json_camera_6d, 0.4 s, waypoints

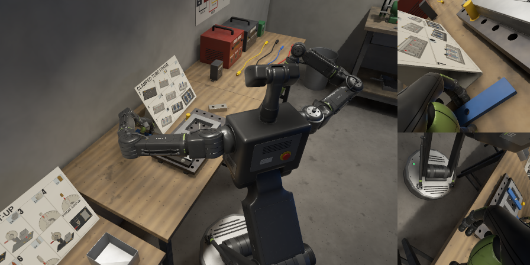R 423 -224 1516, -4 39 92, -50 79 -36, 50, tips 15 14 124, 24 79 126, 7 79 126, -10 40 66, -21 39 59. L -279 15 1601, -1 76 65, -53 55 -64, 37, tips 15 -20 124, 24 -72 125, 6 -73 125, -10 -40 66, -22 -39 60. Base. Camera 1892, 1 -76 -65
{"right": {"position": [0.423, -0.224, 1.516], "rotation": [0.867, 0.472, -0.159, -0.496, 0.793, -0.355], "gripper": 0.050, "thumb": [0.015, 0.014, 0.124], "index": [0.024, 0.079, 0.126], "middle": [0.007, 0.079, 0.126], "ring": [-0.010, 0.040, 0.066], "little": [-0.021, 0.039, 0.059]}, "left": {"position": [-0.279, 0.015, 1.601], "rotation": [0.848, 0.350, -0.397, -0.530, 0.553, -0.643], "gripper": 0.037, "thumb": [0.015, -0.020, 0.124], "index": [0.024, -0.072, 0.125], "middle": [0.006, -0.073, 0.125], "ring": [-0.010, -0.040, 0.066], "little": [-0.022, -0.039, 0.060]}, "base": [0.000, 0.000, 0.000]}

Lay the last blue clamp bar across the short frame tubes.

{"right": {"position": [0.423, -0.225, 1.517], "rotation": [0.867, 0.472, -0.159, -0.496, 0.792, -0.355], "gripper": 0.050, "thumb": [0.015, 0.014, 0.124], "index": [0.024, 0.080, 0.126], "middle": [0.006, 0.080, 0.126], "ring": [-0.010, 0.040, 0.066], "little": [-0.021, 0.039, 0.059]}, "left": {"position": [-0.279, 0.016, 1.602], "rotation": [0.848, 0.350, -0.397, -0.529, 0.553, -0.643], "gripper": 0.027, "thumb": [0.015, -0.026, 0.124], "index": [0.023, -0.069, 0.125], "middle": [0.006, -0.066, 0.125], "ring": [-0.010, -0.040, 0.066], "little": [-0.021, -0.039, 0.060]}, "base": [0.000, 0.000, 0.000]}
